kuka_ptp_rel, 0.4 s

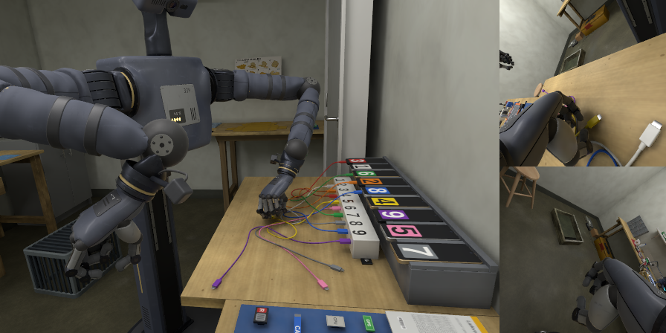R joints 104 66 -119 113 -98 111 -29, 384 -413 148, -18 7 -98, -34 -94 0, 9, tips 18 30 106, 18 64 107, 6 43 74, -10 40 66, -22 39 60. L joints 83 53 -124 120 -84 26 115, 341 127 9, 17 -7 -98, 37 93 0, 7, tips 18 -32 107, 18 -62 108, 7 -44 74, -10 -40 66, -21 -39 59. Torso joints 708. Base. Camera 822 -616 432, -58 76 -28, 80 59 -5

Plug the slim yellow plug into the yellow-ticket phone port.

R: PTP_REL {A1 0.08, A2 -0.01, A3 0.04, A4 0.03, A5 0.07, A6 0.10, A7 0.00}
L: PTP_REL {A1 -0.77, A2 -0.22, A3 -0.07, A4 -0.65, A5 -0.02, A6 -0.45, A7 -0.59}
L: GRIP(2.2)
L: SET_thumb({thumb_x 0.2, thumb_y -4.2, thumb_z -0.2})
L: SET_index({index_x 1.4, index_y 4.3, index_z 0.0})
